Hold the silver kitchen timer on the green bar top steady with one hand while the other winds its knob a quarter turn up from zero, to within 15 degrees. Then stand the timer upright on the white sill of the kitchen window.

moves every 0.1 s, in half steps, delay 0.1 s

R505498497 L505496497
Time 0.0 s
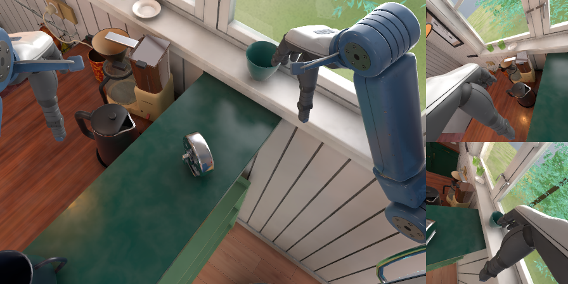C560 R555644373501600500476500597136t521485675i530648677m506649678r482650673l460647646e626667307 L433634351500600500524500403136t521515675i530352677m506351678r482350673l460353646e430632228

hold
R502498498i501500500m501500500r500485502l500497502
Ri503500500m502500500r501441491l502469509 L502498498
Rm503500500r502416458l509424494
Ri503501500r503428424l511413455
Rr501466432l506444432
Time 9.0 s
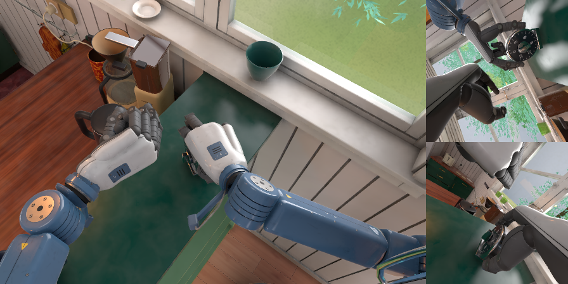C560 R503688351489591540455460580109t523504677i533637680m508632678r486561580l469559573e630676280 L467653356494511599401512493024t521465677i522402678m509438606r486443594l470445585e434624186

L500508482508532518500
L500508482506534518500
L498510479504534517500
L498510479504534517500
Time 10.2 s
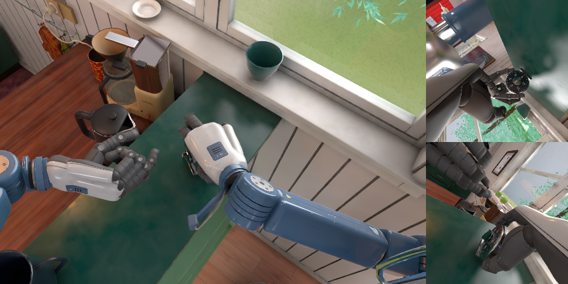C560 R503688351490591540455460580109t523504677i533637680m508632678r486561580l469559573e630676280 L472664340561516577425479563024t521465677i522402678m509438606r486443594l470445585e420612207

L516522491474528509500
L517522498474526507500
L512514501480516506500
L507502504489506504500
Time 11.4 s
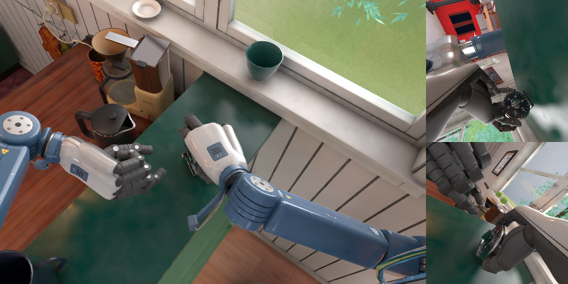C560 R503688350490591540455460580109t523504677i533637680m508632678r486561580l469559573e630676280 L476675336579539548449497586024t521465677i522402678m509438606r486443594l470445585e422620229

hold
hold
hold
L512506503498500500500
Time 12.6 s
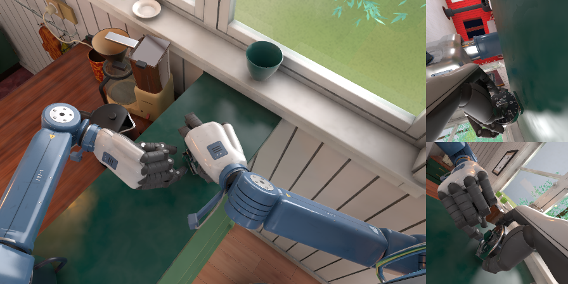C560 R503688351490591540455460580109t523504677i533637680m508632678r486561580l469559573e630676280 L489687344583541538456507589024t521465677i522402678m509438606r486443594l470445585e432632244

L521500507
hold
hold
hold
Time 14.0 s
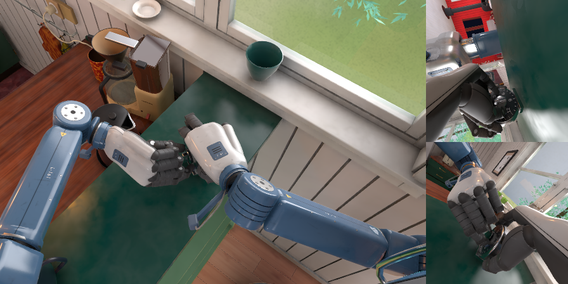C560 R503688351490591540455460580109t522504677i533637680m508632678r486561580l469559573e630676280 L494688346583541538456507589024t521465677i522402678m509438606r486443594l470445585e433633246

Lt500494500i500506500
Lt500495500i500507500
Lt500495500i500506500
Lt500496500i501507500
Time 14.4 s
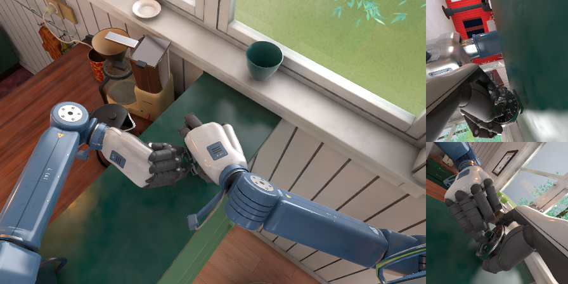C560 R503688351490591540455460580109t522504677i533637680m508632678r486561580l469559573e630676280 L492688345583541538456507589014t522459677i522408679m509438606r486443594l470445585e432633245

Lt500495500i501507500
L502496498t500495500i501507500
Lt499500500i500507500
Li500507500
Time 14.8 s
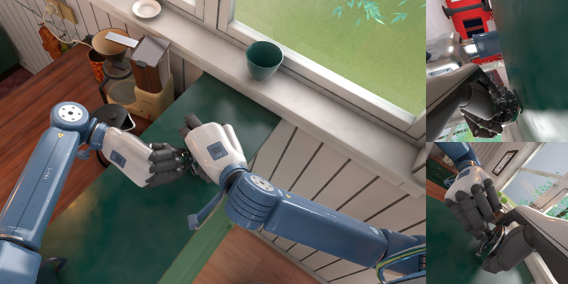C560 R503688351490591540455460580109t522504677i533637680m508632678r486561580l469559573e630676280 L492688345583541538456507589005t522454677i523417679m509438606r486443594l470445585e432633245

Lt500497499i500503499
Lt501484496i502514495m500500497r500500498l500500498
Lt503471491i505525489m500501495r500500496l501500496
Lt504462485i507534483r500500496
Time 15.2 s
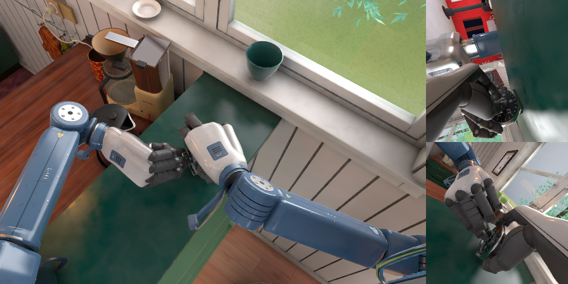C560 R503688351490591540455460580109t522504677i533637680m508632678r486561580l469559573e630676280 L492688345583541538456507589004t521454677i523420679m509438605r486443594l470445585e432633245

Lm500500495r500500496l501499496
Lt504464486m501500495r500500496l501499496
Lr500500496
Lt504467487m500500496r500499496l500499497
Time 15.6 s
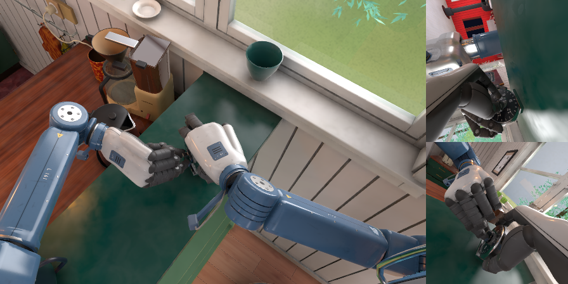C560 R503688350490591540455460580109t522504677i533637680m508632678r486561580l469559573e630676280 L492688345583541538456507589000t521450676i523419679m509438599r486443588l470444579e432633245

Lm500500496r500499496l500499497
hold
L505500497502500500500m500500496r500499496l500499497
L505500497507500504500
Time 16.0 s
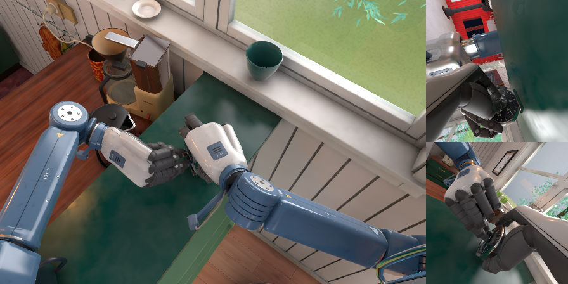C560 R503688351490591540455460580109t522504677i533637680m508632678r486561580l469559573e630676280 L492688345583541538456507589000t521450676i522419679m509438594r486443584l470442576e432633245

L505500497516500510500m500499497r499499497l500499498
L505500495526500514500m500499497r499498498l500499498
L506500493531500517500
L506500493535500518500
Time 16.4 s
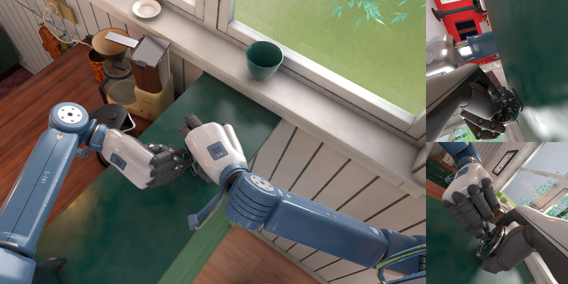C560 R503688351490591540455460580109t522504677i533637680m508632678r486561580l469559573e630676280 L492688345581541542456495590000t521450676i522419679m509437590r486442580l469441573e431631241

L505502495535500518500m500499499r500498499
L505502495535500518500
L505502495535498520500
Rt502523500 L505502495537498520500
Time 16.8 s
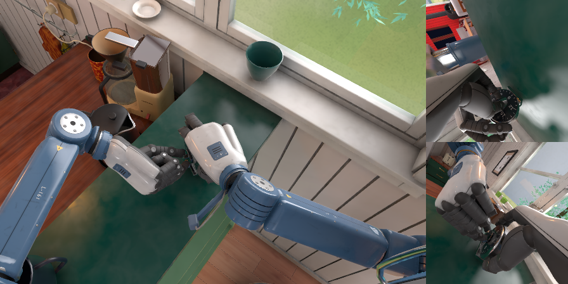C560 R503688351490591540455460580109t522504677i533637680m508632678r486561580l469559573e630676280 L493688345576538552458468585001t522450676i523419679m509436589r486439579l469441572e427628232

L505502495537500518500
L503502497535500518500
L503504497535500518500
L503504497535498518500t503466486i506531485
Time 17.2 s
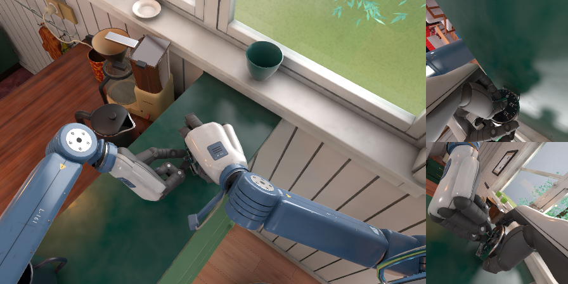C560 R503688351490591540455460580109t521504677i533637680m508632678r486561580l469559573e630676280 L493688344572533561464442573000t522450676i523424677m509436589r486439579l469441572e424624223

L503504495535498518500
L503504497537498520500e499490457
L503504497537500520500
L503504497535500520500
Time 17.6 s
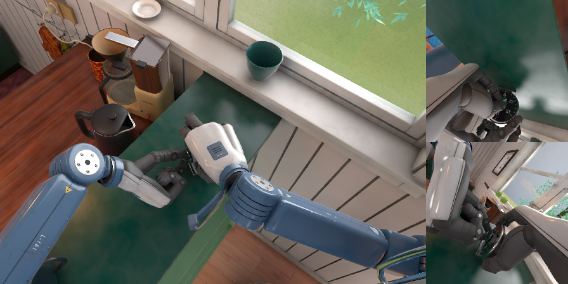C560 R503688351490591540455460580109t523504677i533637680m508632678r486561580l469559573e630676280 L493688344568525569472422556000t523450676i523425677m509436589r486439579l469441572e423620214

L502504498534500522500
L502502498534500522500
L500502498532500523500
L500502498532500523500
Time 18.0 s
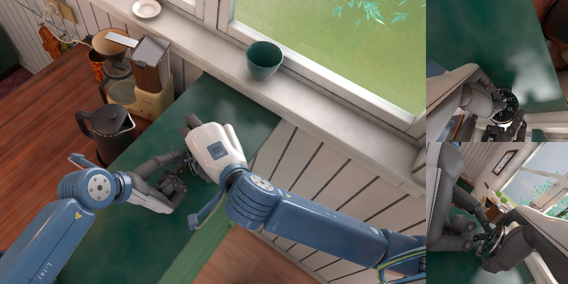C560 R503688351490591540456460580109t523504677i532637680m508632678r486561580l469559573e630676280 L493689344565516574484407534000t524450676i523424677m509436589r486439579l469441572e423618206

L502502498534500524500
L502502498534500524500
L502502498534500524500t498466486i506530486
Rt499523500 L502502498532500523500
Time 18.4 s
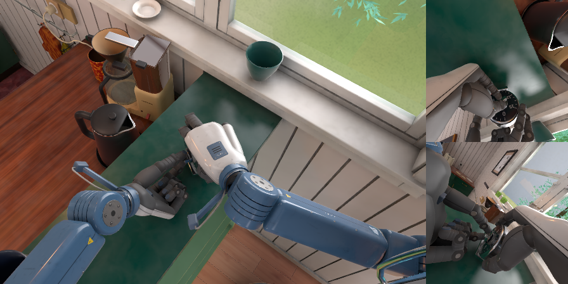C560 R503688351490591540456460580109t523504677i532637680m508632678r486561580l469559573e630676280 L493689344564508576500401511000t526450676i523424677m509436589r486439579l469441572e424617201

L502502500532502523500
L502500500526502520500
L502500500519500516500
R503498497500500500500 L502498500510500510500
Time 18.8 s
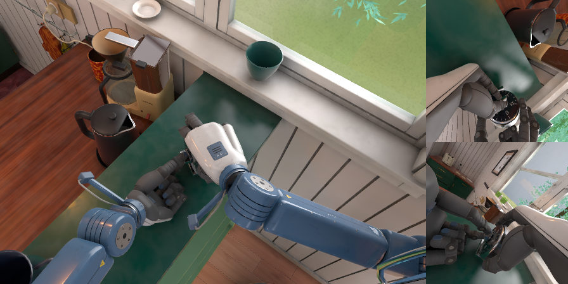C560 R503688351489591540456460580109t523504677i532637680m508633678r486561580l469559573e630676280 L493689344565501576514402489000t526450676i523424677m509436589r486439579l469441572e427620196

Lt496466486i506532485
L502498500502498502500
hold
hold
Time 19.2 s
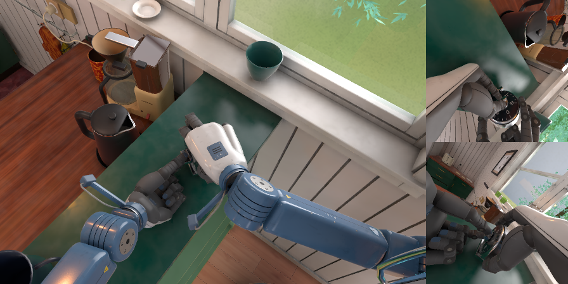C560 R503688351489591540456460580109t523504677i532637680m508633678r486561580l469559573e630676280 L493689344565500576518403484000t526449676i523423678m509436589r486439579l469441572e429622194

L504498501505500507500
L502498500510502512500t495467486i506532484
L502498500511502517500
L502498500511502517500
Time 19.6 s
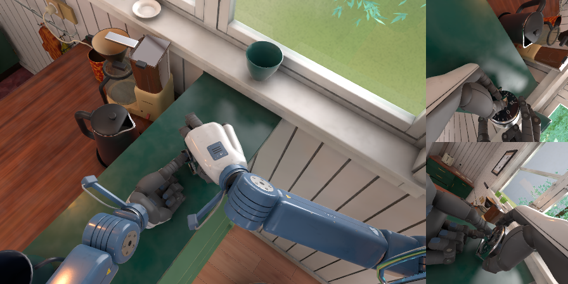C560 R503688351489591540456460580109t523504677i532637680m508633678r486561580l469559573e630676280 L493689344565500576522404481000t526449676i523423678m509436589r486439579l469441572e430623192

L504498501510500510500
hold
hold
Lt496475491i505525489
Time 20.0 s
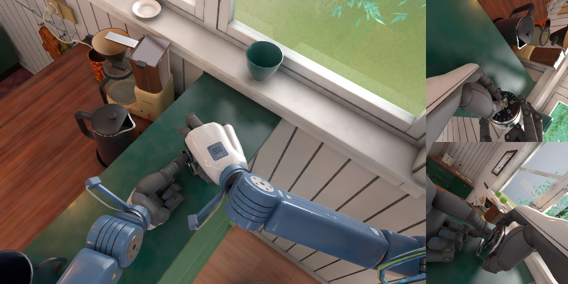C560 R503688351489591540456459580109t522504677i532637680m508633678r486561580l469559573e630676280 L493689344566502575529407477000t525449676i523424678m509436589r486439579l469441572e434627190

Lt498491498i501509497
L504498501t501500500i500499500
Lt500501500
Li500499500
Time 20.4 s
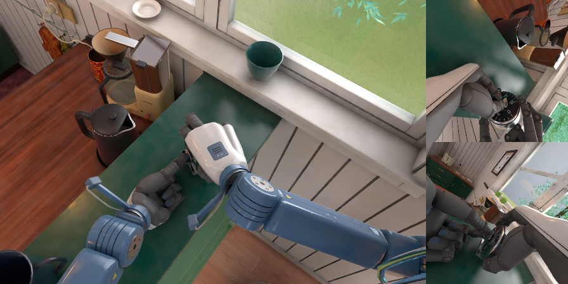C560 R503688351489591540456460580109t522504677i532637680m508633678r486561580l469559573e630676280 L493689344565502576529407478000t525450677i523422678m509436589r486439579l469441572e434627189

Lt500501500
Lt500504500i500498500
Lt499508500i499492500m500502504r500502503l501502503
Lt497513500i498486499m500501506r500502507l500502505
Lt496517500i498484499m499501511r500505510l501504506
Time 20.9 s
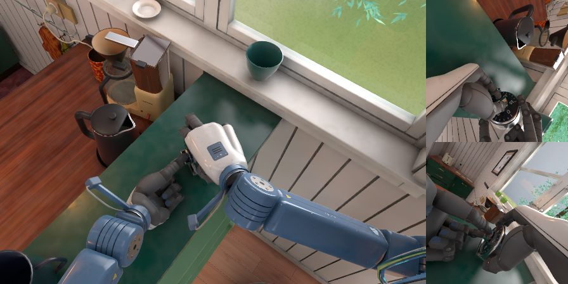C560 R503688350490591540456460580109t522504677i532637680m508633678r486561580l469559573e630676280 L493689344565502576529407477005t525453676i523417678m510437591r486440581l469442573e435627189

Lt496520500i499488500m499501509r500502513l501502507
Lt499506500m500500504r500501512l501500505
Lt500498501m500500503r500500509l501500505
L503500497m500500503r499499507
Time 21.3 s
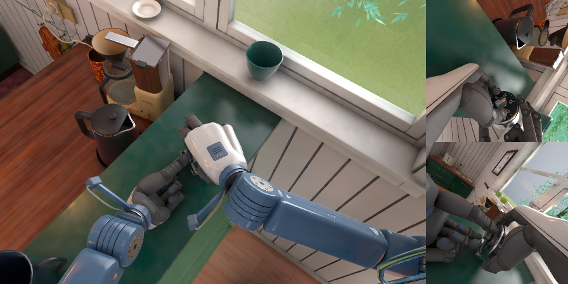C560 R503688350490591540456460580109t522504677i533637680m508633678r486561580l469559573e630676280 L493688345565502576529407477029t521470676i522402678m509438600r486444596l470444581e435627189

R502498498 L497500495t500496500m500501505l500500502
L484496488m500500503r499498501l500500501
L467492481m500500503l500500501
L451486473
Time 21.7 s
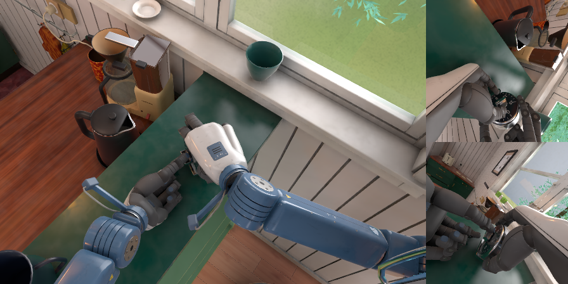C560 R503688351490591540456460580109t522504677i533637680m508633678r486561580l469559573e630676280 L490688344565501576529407476024t522465676i521402678m509439604r485443600l470444584e433625189

R504496499 L443478469r500500499
R510484508 L445474470r501500497
R520468521 L453472473
R530448533500502500500 L462474477r500500497
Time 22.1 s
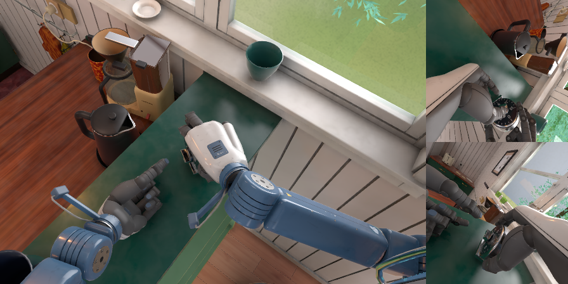C560 R504687352490591540456460580109t522504677i533637680m508633678r486561580l469559573e630676280 L478684337566501575529407476023t522465676i521402678m509439606r486442598l470445584e422607190

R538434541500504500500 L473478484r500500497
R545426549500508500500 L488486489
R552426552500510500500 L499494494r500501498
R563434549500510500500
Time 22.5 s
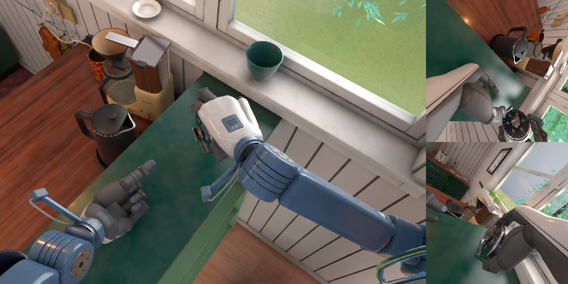C560 R512673361491591540459460582109t522504677i533637680m508633678r486561580l469559573e631675285 L472681335566501575529407476023t522465676i521402678m509439606r486442595l470445585e416591194

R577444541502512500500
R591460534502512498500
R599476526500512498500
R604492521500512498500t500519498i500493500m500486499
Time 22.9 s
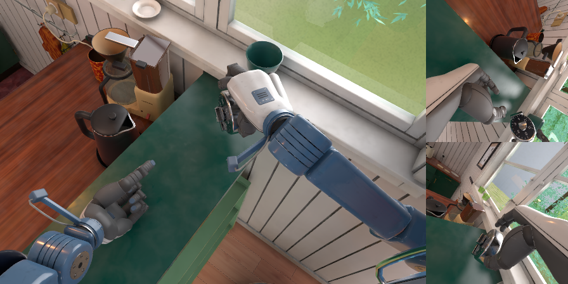C560 R528663370494591541465460585085t522520678i532632681m508621677r486561580l469559573e635675288 L472682335566501575528407476023t522465676i521402678m509439606r486443594l470445585e415591195

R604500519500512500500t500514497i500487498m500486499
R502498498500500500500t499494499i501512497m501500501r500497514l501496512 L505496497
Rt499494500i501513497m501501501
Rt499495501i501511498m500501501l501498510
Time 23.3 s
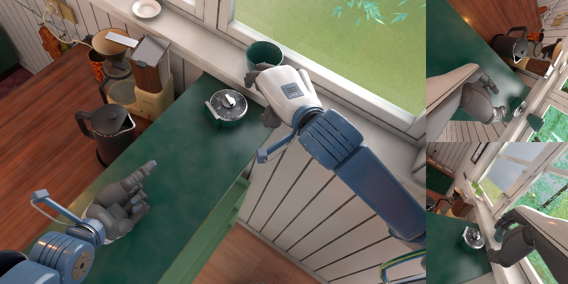C560 R537662372493591540468460586071t522529676i533632679m509612677r486558587l470556578e644676286 L473681335566501575529407476023t522465676i521402678m509439606r486443594l470445585e415591195

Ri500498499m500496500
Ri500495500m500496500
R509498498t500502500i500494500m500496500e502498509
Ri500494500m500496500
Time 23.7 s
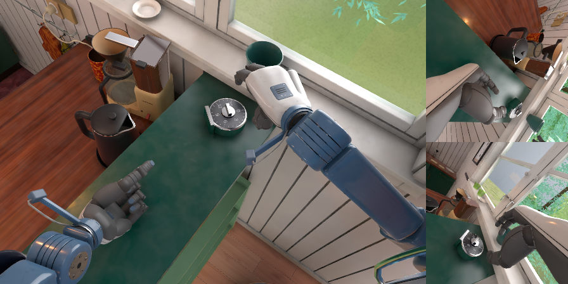C560 R536662372495591541468460586072t521528676i533634678m509610677r486558594l470556585e640676286 L472682335566501575528407476023t522465676i521402678m509439606r486443594l470445585e415590195

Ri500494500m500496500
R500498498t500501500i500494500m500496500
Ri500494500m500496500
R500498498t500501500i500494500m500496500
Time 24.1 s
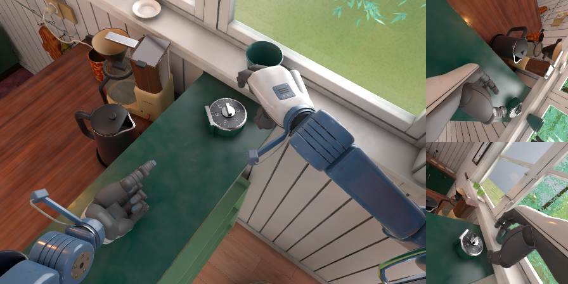C560 R537662372495591541468460586065t521529676i533626678m509604677r486558594l470556585e641675287 L473681335566501575529407476023t522465676i521402678m509439606r486443594l470445585e415591195

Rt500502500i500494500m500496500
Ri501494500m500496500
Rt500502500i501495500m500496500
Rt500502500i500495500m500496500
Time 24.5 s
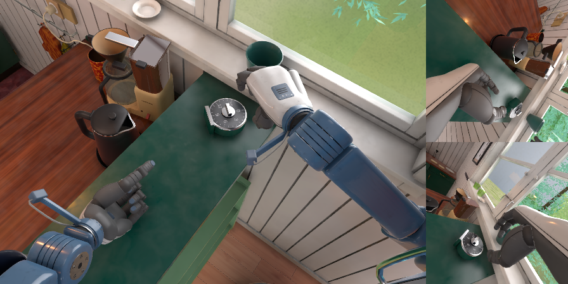C560 R536662372495591541468460586057t521531676i534618678m509599677r486558594l470556585e641675287 L472682335566501575528407476023t522465676i521402678m509439606r486443594l470445585e415590195

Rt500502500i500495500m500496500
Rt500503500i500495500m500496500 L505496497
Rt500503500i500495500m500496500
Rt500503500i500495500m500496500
